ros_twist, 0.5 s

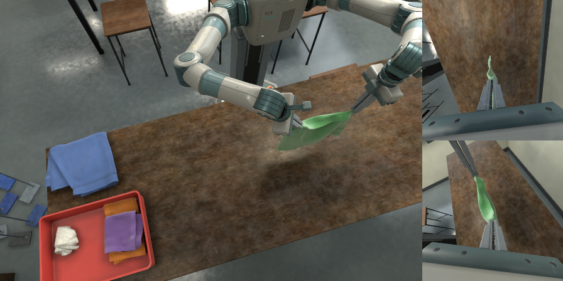R 686 -158 360, 1 56 -83, 85 -44 -29, 3. L 688 65 362, 0 -14 -99, 100 -1 0, 4. Base. Camera 1034 -548 1238, -40 8 -91, 28 96 -4

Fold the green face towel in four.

right_twist: {linear: {x: 0.000, y: -0.026, z: -0.029}, angular: {x: 0.00, y: 0.00, z: 0.00}}
right_gripper: {position: 0.002}
left_twist: {linear: {x: -0.001, y: 0.027, z: -0.030}, angular: {x: 0.00, y: 0.00, z: 0.00}}
left_gripper: {position: 0.002}
cmd_vel: {linear: {x: 0.000, y: 0.000}, angular: {z: 0.000}}
